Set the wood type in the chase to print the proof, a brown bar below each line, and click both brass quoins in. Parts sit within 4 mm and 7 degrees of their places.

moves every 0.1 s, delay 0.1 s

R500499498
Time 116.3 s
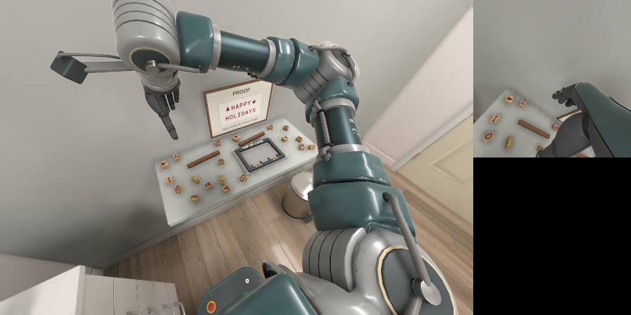C551 R459564328501600499451501587096t515488623i521606624m504606625r487607622l472604602e547538331

Rm500498500
Ri498500500m500481499r500489501l500498501
R499500499i496500500m500456485r500458494l502476507
Ri495500500m502446462r502437467l506446496
Rm502460457r503451448l507440468
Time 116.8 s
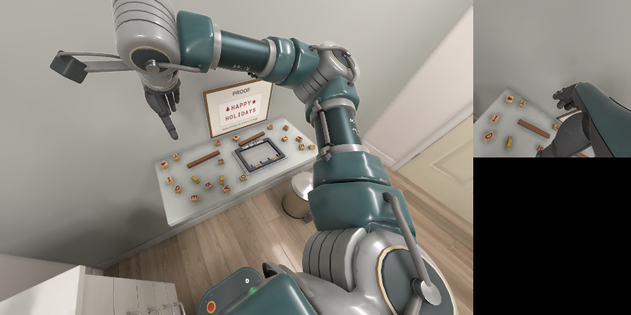C551 R459564328500600499451501587085t515488623i518605624m504571617r487575620l473588608e547538331

Ri498500500m502483470l505463455
Rl501490466
Rm500499494l500500486
Rm500500495r500500495l500501494
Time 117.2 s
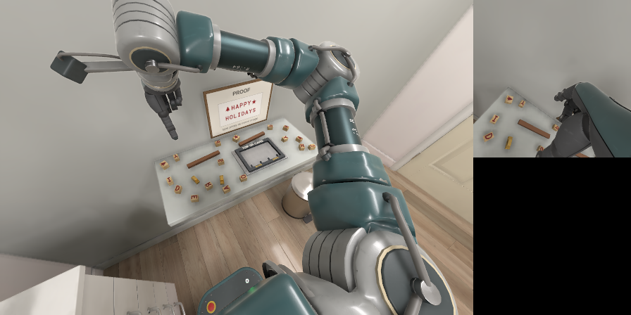C551 R459564328500600499451501587071t515488623i515605624m506543578r490540571l478538564e547538331

hold
R499501496498500501500
R497503492495501503500
R496505489492501505500e507503500
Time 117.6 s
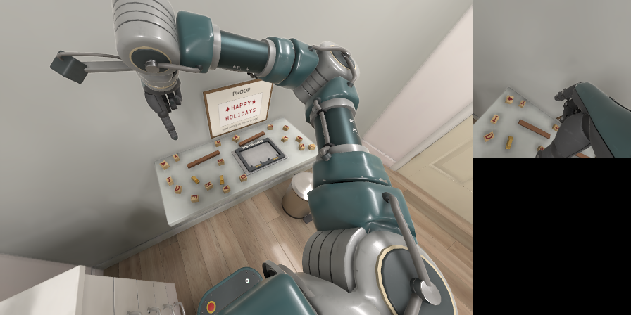C551 R458565327499600497451502587072t515488623i515606624m506543574r490540566l479539560e547539332

R494507485489502507500e509501499
R493507481485503509500e511503499
R492507477480504511500e511506499
R491506473476506512500e514506499
